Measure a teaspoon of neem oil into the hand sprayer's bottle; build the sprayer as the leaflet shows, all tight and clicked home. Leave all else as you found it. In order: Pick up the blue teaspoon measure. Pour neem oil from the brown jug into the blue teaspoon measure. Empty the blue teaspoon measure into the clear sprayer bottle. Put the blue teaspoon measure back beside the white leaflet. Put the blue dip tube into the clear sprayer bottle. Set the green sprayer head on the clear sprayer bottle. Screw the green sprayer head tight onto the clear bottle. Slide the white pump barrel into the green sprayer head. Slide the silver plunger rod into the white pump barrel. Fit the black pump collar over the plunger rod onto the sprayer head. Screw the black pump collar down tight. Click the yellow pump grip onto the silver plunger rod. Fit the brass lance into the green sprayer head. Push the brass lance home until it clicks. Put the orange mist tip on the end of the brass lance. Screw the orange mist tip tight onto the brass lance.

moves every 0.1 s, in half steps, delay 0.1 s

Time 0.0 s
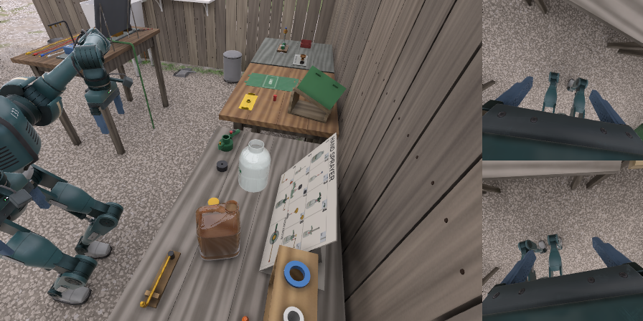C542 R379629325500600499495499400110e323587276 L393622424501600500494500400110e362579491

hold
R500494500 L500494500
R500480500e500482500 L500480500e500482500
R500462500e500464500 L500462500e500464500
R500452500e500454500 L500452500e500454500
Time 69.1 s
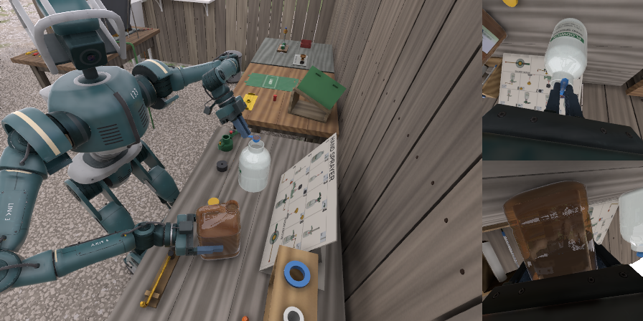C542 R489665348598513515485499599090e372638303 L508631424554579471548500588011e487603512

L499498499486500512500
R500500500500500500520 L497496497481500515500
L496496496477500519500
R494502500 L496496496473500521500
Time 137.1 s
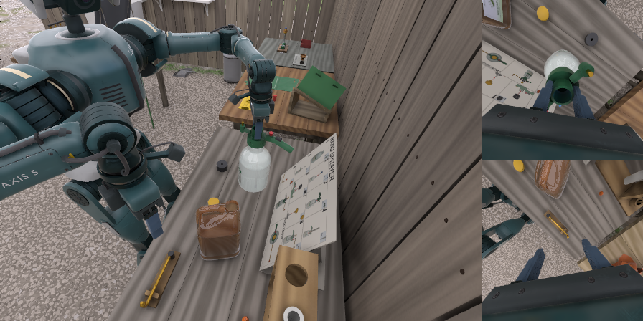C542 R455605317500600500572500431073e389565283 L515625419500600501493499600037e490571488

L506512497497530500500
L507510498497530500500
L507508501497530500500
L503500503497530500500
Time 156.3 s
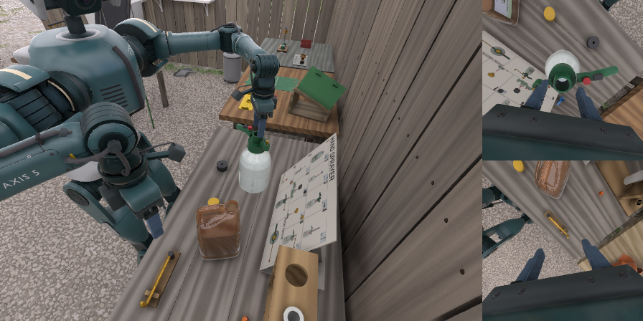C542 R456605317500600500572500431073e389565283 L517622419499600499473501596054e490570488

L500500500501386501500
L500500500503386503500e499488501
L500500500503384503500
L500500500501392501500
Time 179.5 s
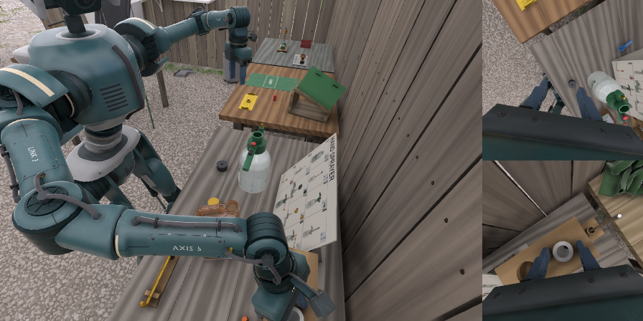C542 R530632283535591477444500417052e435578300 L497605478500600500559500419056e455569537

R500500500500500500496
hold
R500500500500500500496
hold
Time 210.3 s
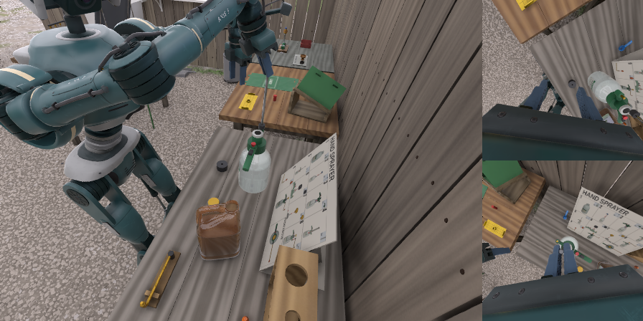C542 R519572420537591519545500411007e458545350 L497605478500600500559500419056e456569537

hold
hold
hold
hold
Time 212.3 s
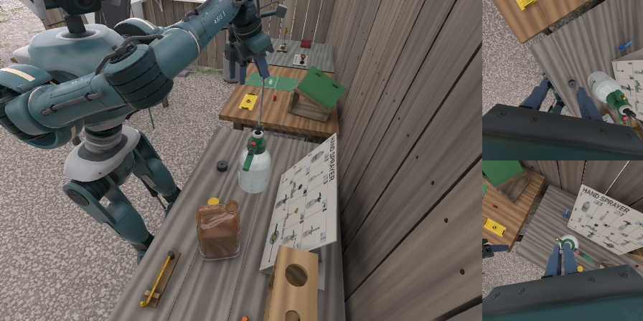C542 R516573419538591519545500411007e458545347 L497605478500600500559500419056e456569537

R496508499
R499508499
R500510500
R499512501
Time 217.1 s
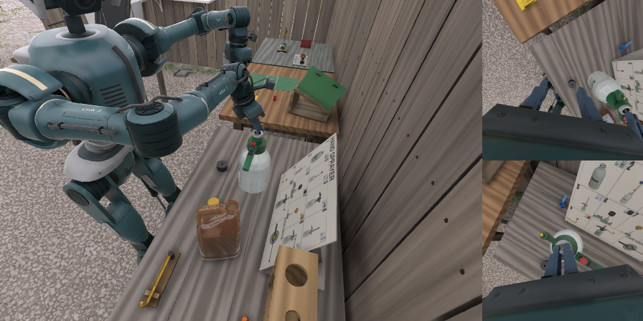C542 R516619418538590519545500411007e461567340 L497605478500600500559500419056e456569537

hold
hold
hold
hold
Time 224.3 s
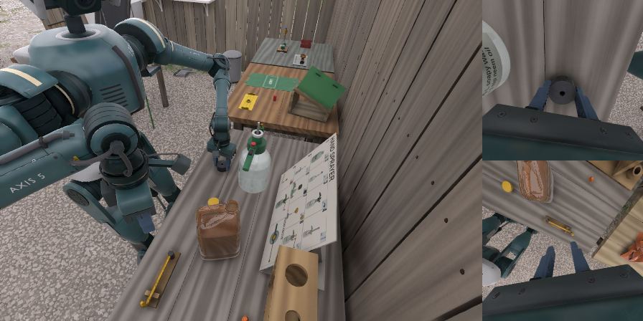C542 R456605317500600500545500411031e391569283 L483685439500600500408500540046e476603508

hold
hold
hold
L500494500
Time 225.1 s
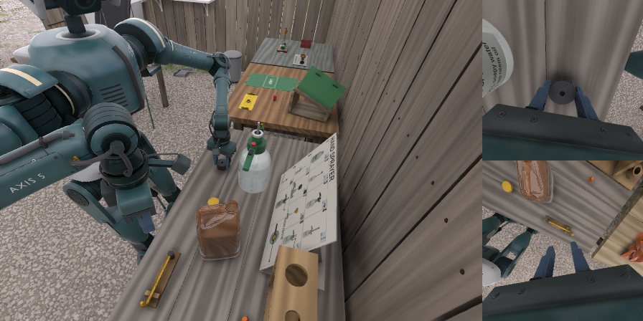C542 R456605317500600500545500411031e391569283 L483682439500600500408500540046e476602509

L507394493500494500500e514448508
L512378490501492501500
L518370484501490501500
L523366478501488501500
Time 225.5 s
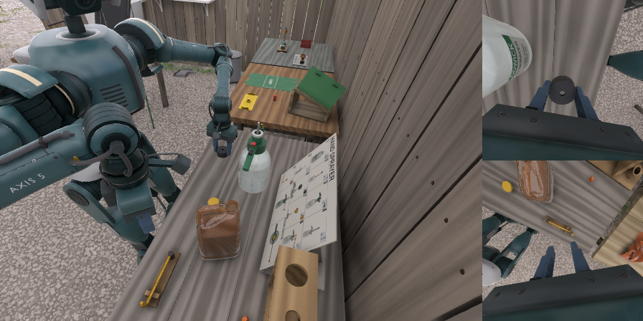C542 R456605317500600500545500411031e391568283 L484661437500600500407500536046e478592511

L529368472500486500500
L537372463500486500500
L544376459501486501500e529440454
Re497496500 L552382450501488501500
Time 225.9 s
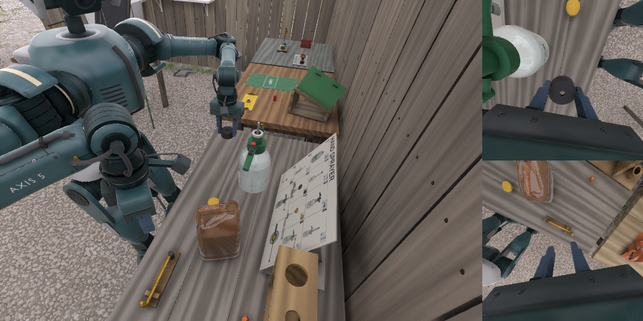C542 R456605317500600500545500411031e391569283 L490633432500600500404501527046e483582506

R500500500 L556394445501488499500
L560414441500488500500e521444430
L563436441500488500500e516448430
L560462447499490499500e510462439
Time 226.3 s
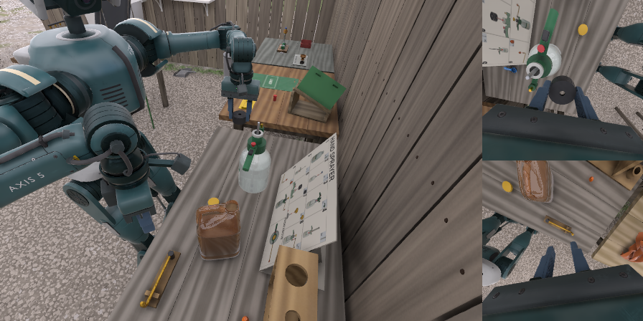C542 R456605317500600500545500411031e391568283 L502611421500600500402499518046e489569493

L551484454500492497500
L535500467
L523508481499498499500
L511508491499498499500
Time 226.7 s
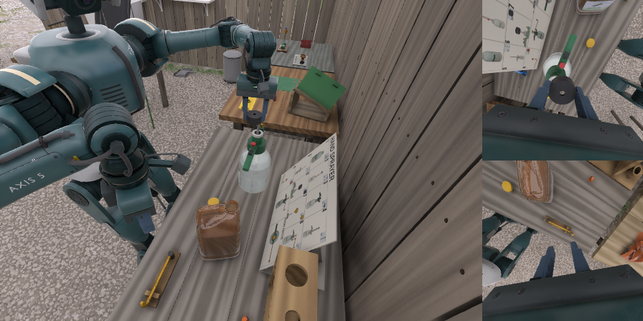C542 R456605317500600500545500411031e391568283 L512606411500600501401500513046e490564481

hold
hold
hold
hold
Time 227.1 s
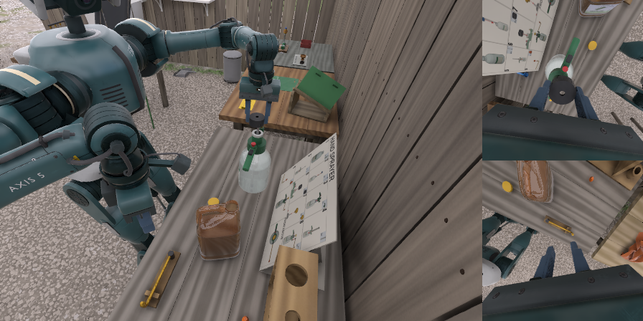C542 R456605317500600500545500411031e391568283 L514607410500600500401500512046e491564480

hold
hold
hold
hold
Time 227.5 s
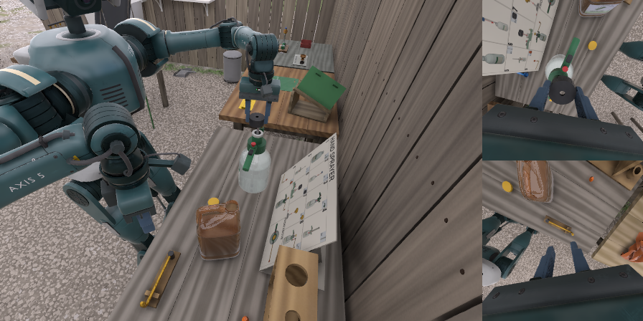C542 R456605317500600500545500411031e391568283 L514607410500600500401500512046e491564480

hold
hold
hold
hold
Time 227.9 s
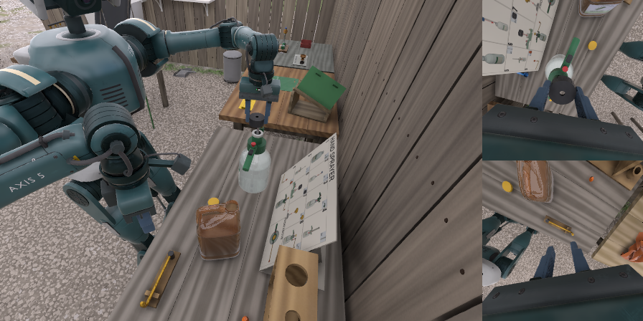C542 R456605317500600500545500411031e391568283 L514607410500600500401500512046e491564480

hold
hold
hold
hold
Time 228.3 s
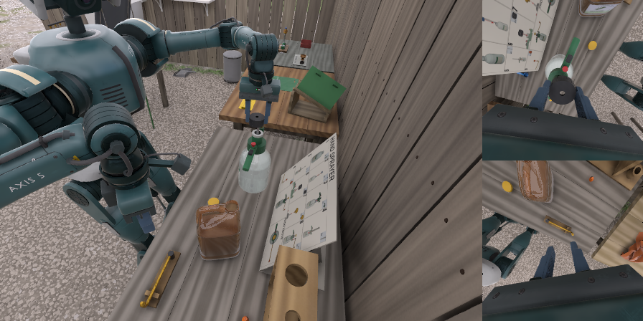C542 R456605317500600500545500411031e391568283 L514607410500600500401500512046e491564480

hold
hold
hold
hold
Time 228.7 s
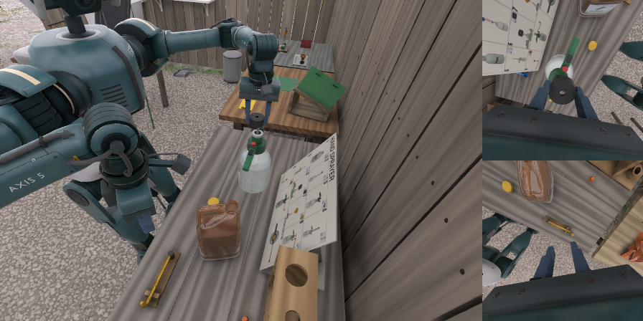C542 R456605317500600500545500411031e391568283 L514607410500600500401500512046e491564480

hold
hold
hold
hold
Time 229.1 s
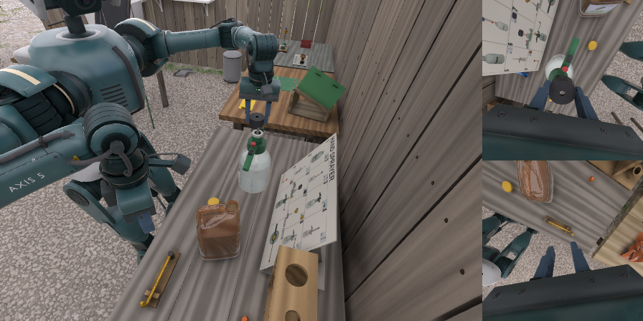C542 R456605317500600500545500411031e391568283 L514607410500600500401500512046e491564480

hold
hold
hold
hold
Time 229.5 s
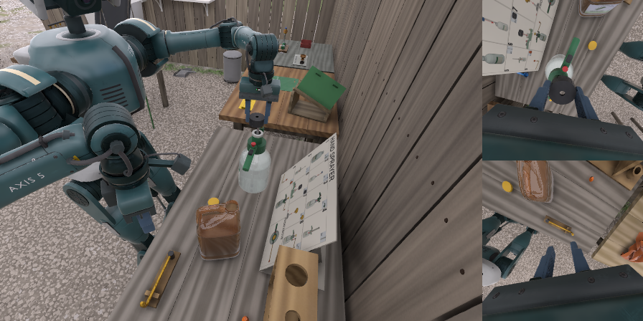C542 R456605317500600500545500411031e391568283 L514607410500600500401500512046e491564480

hold
hold
hold
hold
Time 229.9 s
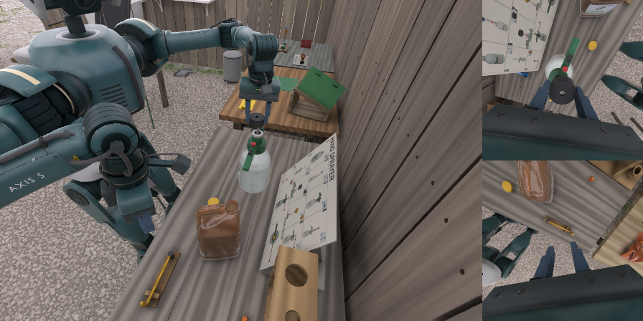C542 R456605317500600500545500411031e391568283 L514607410500600500401500512046e491564480

hold
hold
hold
hold
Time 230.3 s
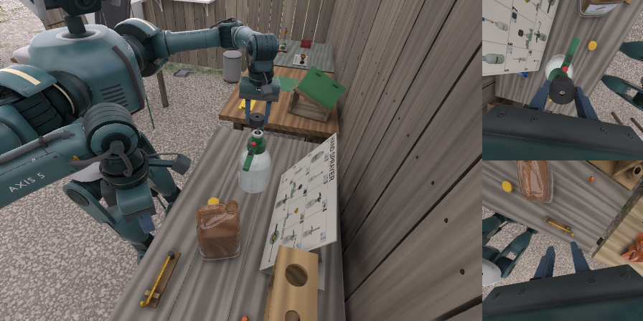C542 R456605317500600500545500411031e391568283 L514607410500600500401500512046e491564480

hold
hold
hold
hold
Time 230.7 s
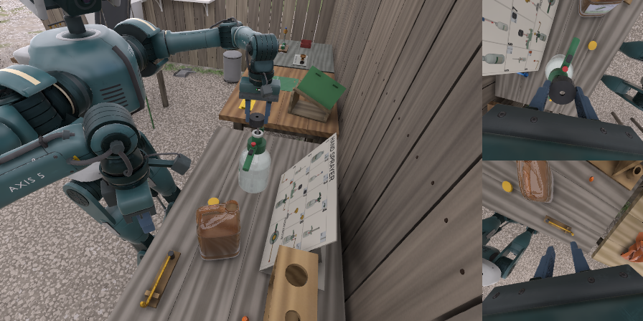C542 R456605317500600500545500411031e391568283 L514607410500600500401500512046e491564480

hold
hold
L503500508
L506502520
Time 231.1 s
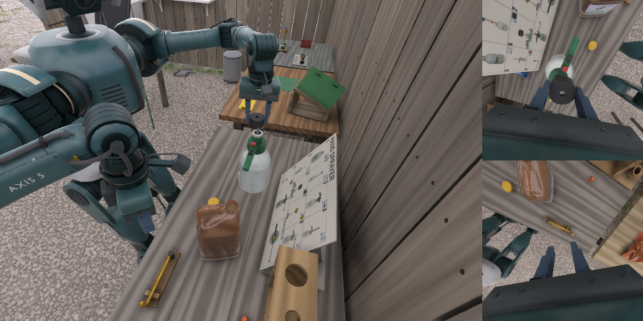C542 R456605317500600500545500411031e391568283 L514607410500600500401500512046e491564480

L510506531
L510508534
L508508527
L505506515
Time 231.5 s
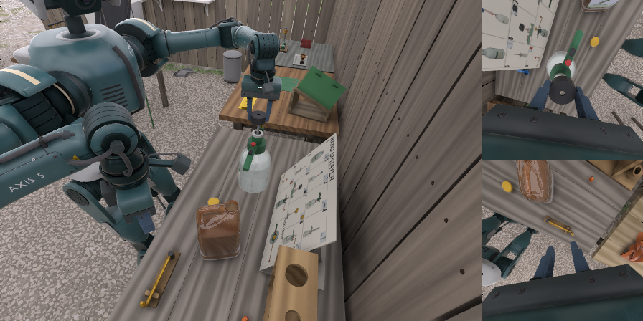C542 R456605317500600500545500411031e391568283 L515608416500600500401500512046e490565485

hold
hold
L500500500
hold
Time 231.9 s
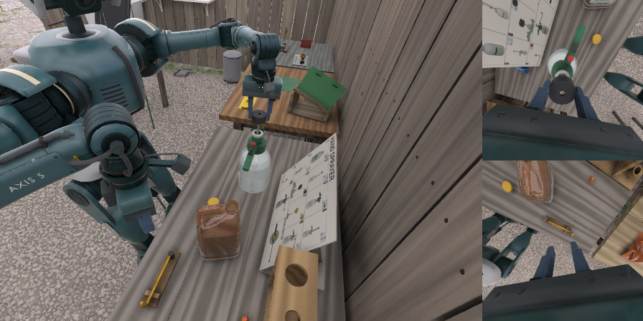C542 R456605317500600500545500411031e391568283 L516608418500600500401500512046e490566486

hold
hold
L500504500
L500508500
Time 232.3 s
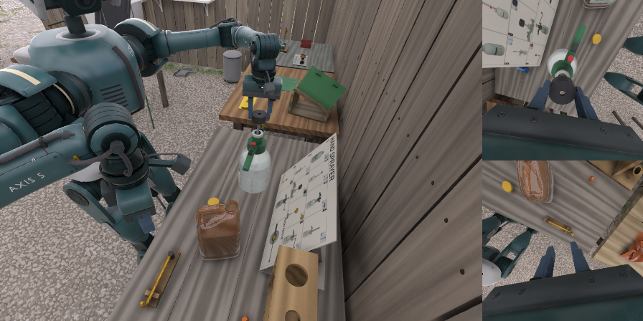C542 R456605317500600500545500411031e391568283 L516608418500600500401500512046e490566486

L500512500
L500512500
L500512500
L500512500
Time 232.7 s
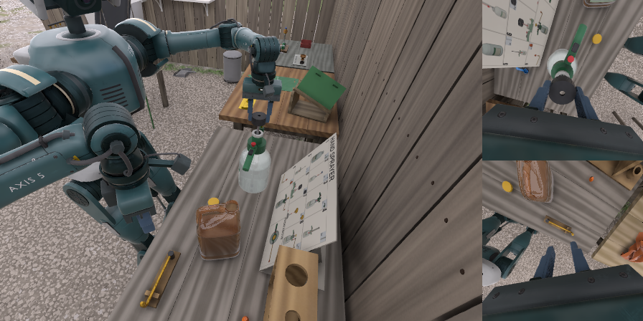C542 R456605317500600500545500411031e391568283 L516610418500600500401500512046e490567487

L500512500
L500512500
L500512500
L500512500
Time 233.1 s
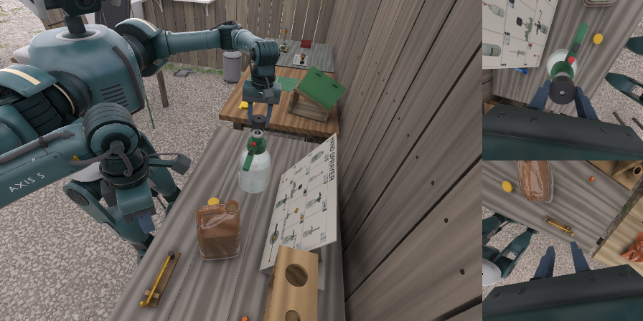C542 R456605317500600500545500411031e391568283 L516613418500600500401500512046e490568487

L500510500
L500510500
L500512500
L500512500
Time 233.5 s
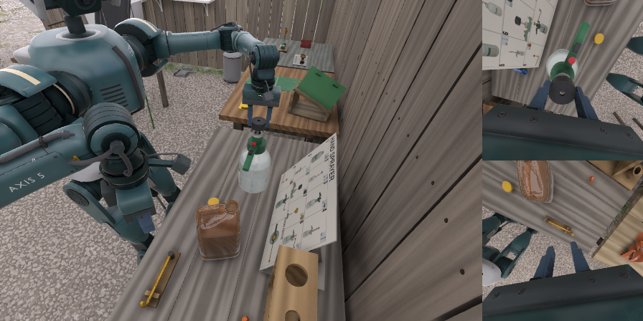C542 R456605317500600500545500411031e391568283 L516615418500600500401500512046e490569487

L500512500499498501500
L500512500
L500512500500500500500
L500510500
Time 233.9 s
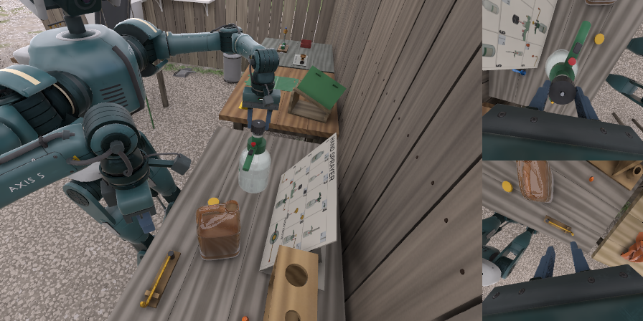C542 R456605317500600500545500411031e391568283 L516618418500600500401500511046e490570487

L500510500
L500512500
L500512500
L500512500
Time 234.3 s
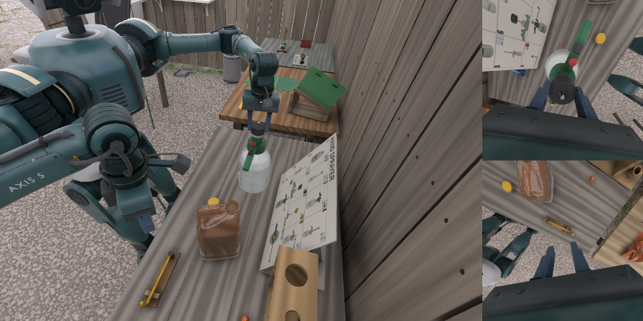C542 R456605317500600500545500411031e391568283 L516620418500600500401500511046e490571487

L500512500
L500512500
L500510500
L500510500
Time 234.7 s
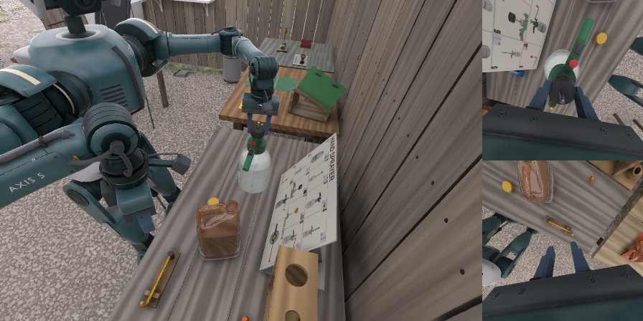C542 R456605317500600500545500411031e391568283 L516623418500600500401500511046e490573487

L500512500
L500512500
L500510500
hold
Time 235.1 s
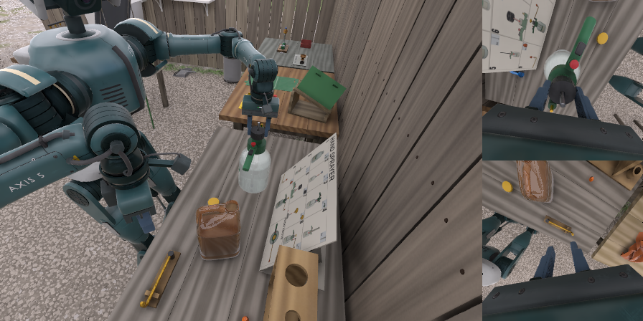C542 R456605317500600500545500411031e391568283 L516624418500600500401500511046e490573488

L500500500
hold
hold
hold
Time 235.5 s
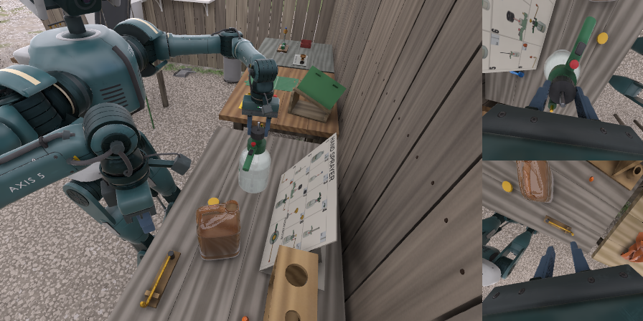C542 R456605317500600500545500411031e391568283 L516624418500600500401500511046e490573488

hold
hold
hold
hold
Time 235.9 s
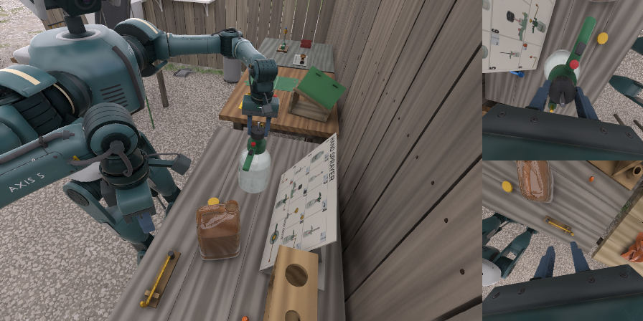C542 R456605317500600500545500411031e391568283 L516624418500600500401500511046e490573488

L500502500500518500500
L499504501500554500500
L497506500500582500500
L499506501500596500500
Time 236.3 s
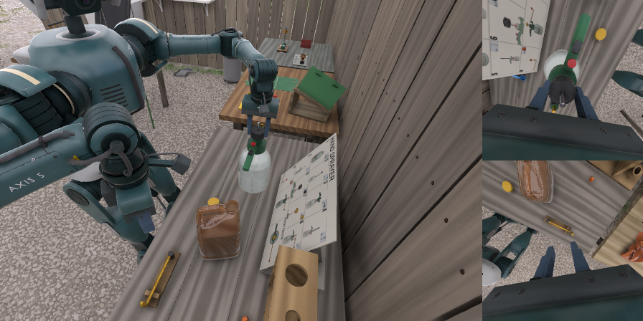C542 R456605317500600500545500411031e391568283 L516624418500600500404500527046e490574488

L499506501500598500500
L499504501499598499500
L500504500497598500500
L500504500497598500500
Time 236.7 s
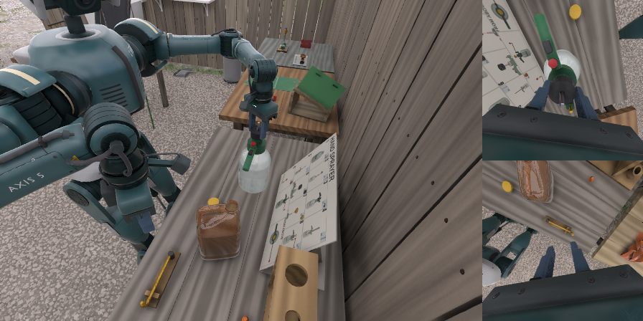C542 R456605317500600500545500411031e391568283 L516625418500600500443500582046e490574488

L500504500497596500500
L500504500497590500500
L500506500497568500500
L501506499497546500500
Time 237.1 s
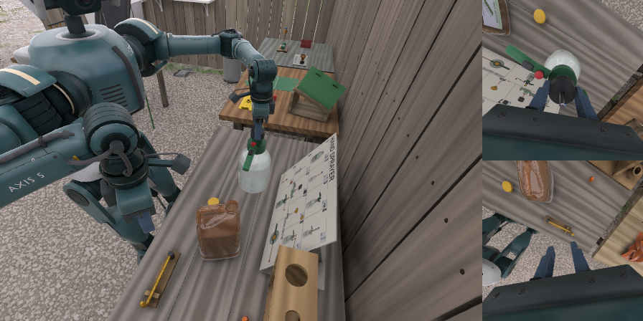C542 R456605317500600500545500411031e391568283 L516625418500600501507499600046e490574488

L501504499497534500500
L501504499497532500500
L501504499497532500500
L501504499497534500500
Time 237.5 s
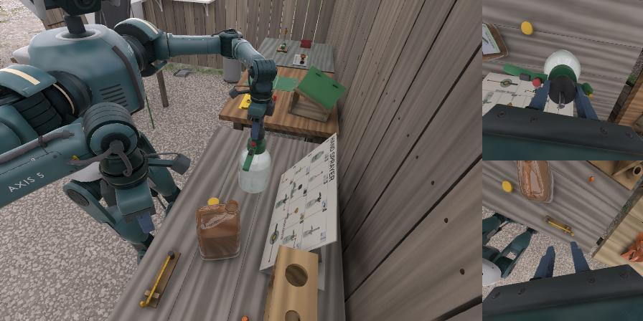C542 R456605317500600500545500411031e391568283 L516625418500600501533499595046e490574488

L501504499497546500500
L501504499496568502500
L501504499496588502500
L501504499496596502500
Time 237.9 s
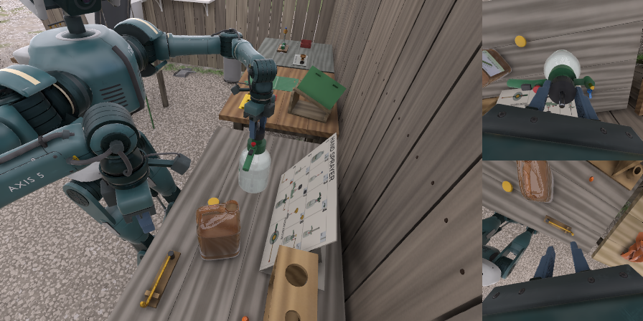C542 R456605317500600500545500411031e391568283 L516625419500600501565499576046e490574488

L501504499496598502500
L500504497496598502500
L500504497497598503500
L500504497497596503500
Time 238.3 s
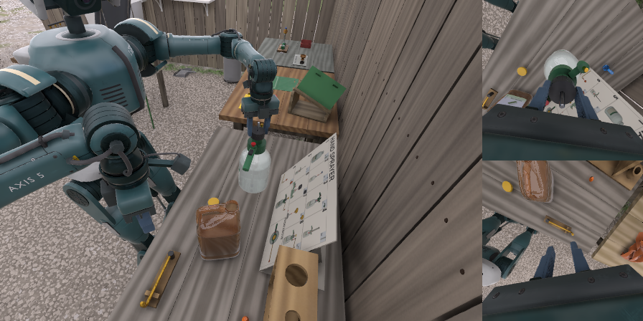C542 R456605317500600500545500411031e391568283 L516625419501600501599499517046e490575488

L500504497497598503500
L500504497497598503500
L500504497497598503500
L498506496497598503500
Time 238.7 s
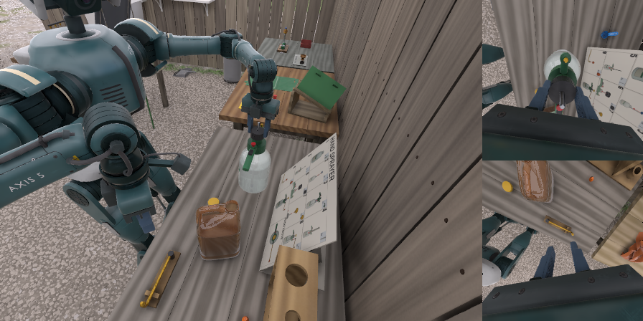C542 R456605317500600500545500411031e391568283 L517625419501600501586499450046e490575488

L498506496499598504500
L498504496500596503500
L497504497499598501500
L497506497500598503500
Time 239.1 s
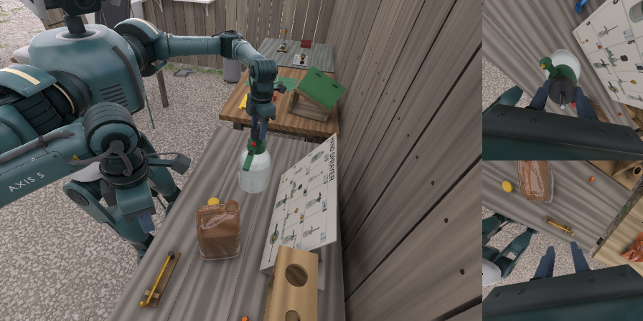C542 R456605317500600500545500411031e391568283 L517625418501600500534500406046e490575488

L497506497500598503500
L497504497499598501500
L497504497499598501500
L497506497499598501500
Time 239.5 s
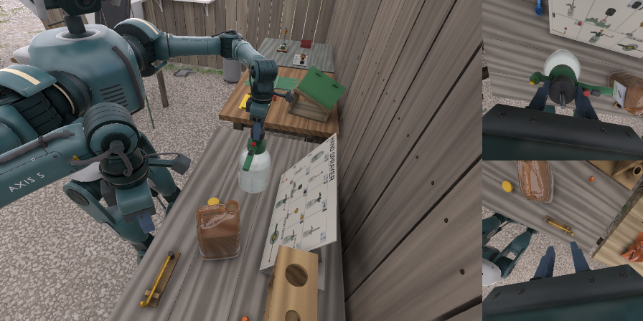C542 R456605317500600500545500411031e391568283 L517625418501600500466500406046e490575488

L497506497500596500500
L499506499500570500500
L499506499499532501500
hold
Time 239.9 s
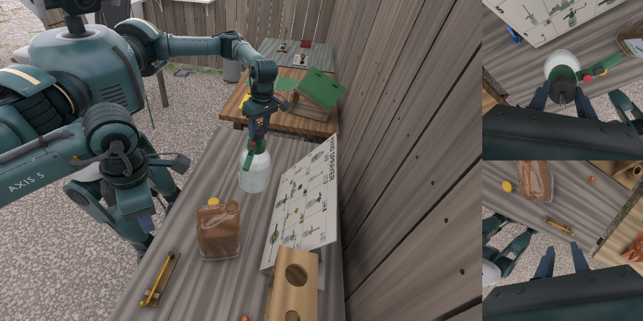C542 R456605317500600500545500411031e391568283 L517625418500600500417500444046e490575487

hold
hold
L500500500500500500500
L499502499500500500511
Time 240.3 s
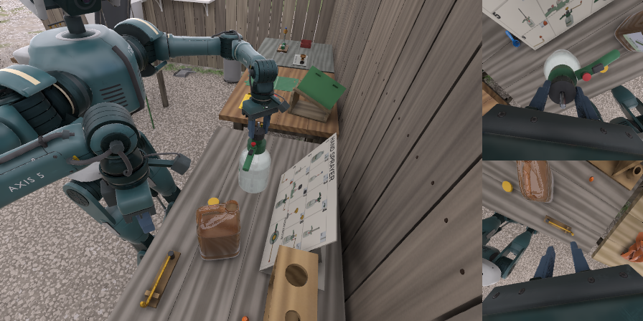C542 R456605317500600500545500411031e391568283 L517625418500600500415500447046e490575487

hold
hold
hold
L500500500499494501500
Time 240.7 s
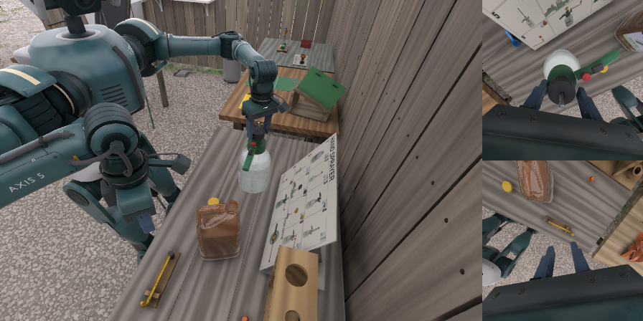C542 R456605317500600500545500411031e391568283 L516625418500600500415500447057e490576487

L500500500501456501500
L501500501501412501500
L500500500500390500500
L500500500500386500500
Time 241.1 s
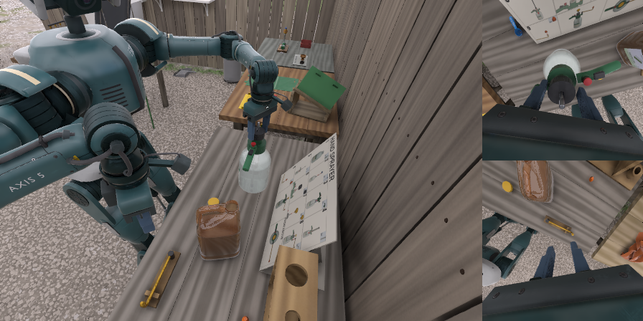C542 R456605317500600500545500411031e391568283 L516625418500600500435500424057e490576487

L500500500501386501500
L500498500501386501500
L500500500501386501500
L500500500500388500500
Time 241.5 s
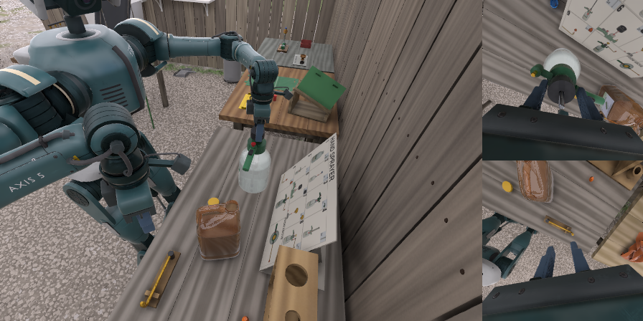C542 R456605317500600500545500411031e391568283 L516625418500600500513500401057e490576487

L500500500500386500500
L500500500501386501500
L500500500501386501500
L500500500501386501500
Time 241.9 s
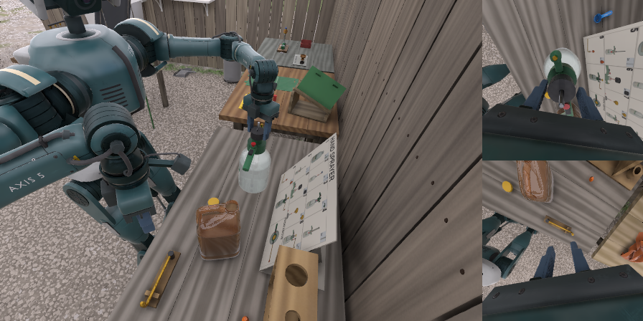C542 R456605317500600500545500411031e391568283 L516625418500600500581500441057e490577487

L499500501500386500500
L500500500500384500500
L500500500501386501500
L500500500501388501500
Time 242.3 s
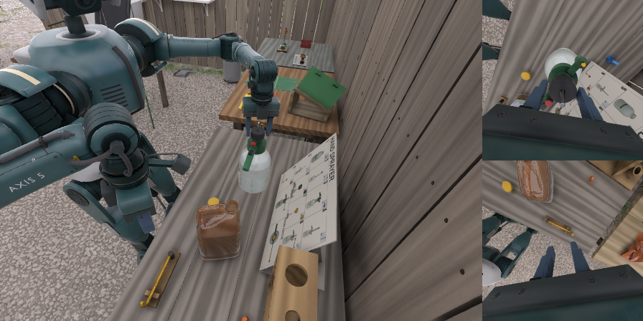C542 R456605317500600500545500411031e391568283 L516625418500600499598500520057e490577487

L500500500501386501500
L500500500501386501500
L500500500501386501500
L500500500503386500500
